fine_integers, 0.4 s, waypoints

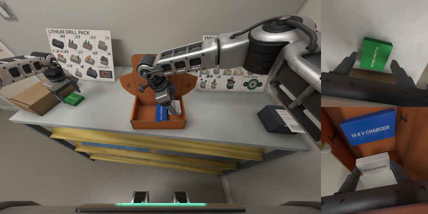R 434 -56 955, 1 -45 -89, 100 0 1, 71. L 550 500 904, 6 15 -99, -93 36 0, 82. Base. Head 0 50. Camera 116 0 1320, 64 0 -77, 0 -100 0
43442,-5617,95546,19540,19562,-4619,7136,55033,49970,90362,-16946,24821,1416,8190,0,0,0,4,8719

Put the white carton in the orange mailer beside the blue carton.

43522,-5370,89327,19543,19561,-4620,6967,55172,50198,87910,-16947,24825,1428,8188,0,1,0,10,8695
